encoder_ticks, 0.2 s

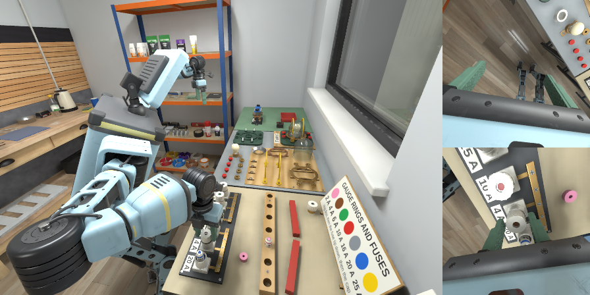R joints 95 115 -67 142 -83 83 160, 250 -445 923, 0 0 -100, 75 -66 0, 44. L joints 160 47 -103 93 -61 106 -133, 479 282 1157, 0 0 -100, 0 -100 0, 110. Torso joints 378. Base. Camera 164 -874 1461, 30 83 -47, 93 -37 -6
3134,3356,1282,3665,1101,2991,3871,44,3869,2586,881,3108,1350,3256,535,110,378,0,0,2048

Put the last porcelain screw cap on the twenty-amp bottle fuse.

3134,3356,1282,3665,1101,2991,3873,44,3869,2586,881,3108,1350,3256,535,110,378,0,0,2048
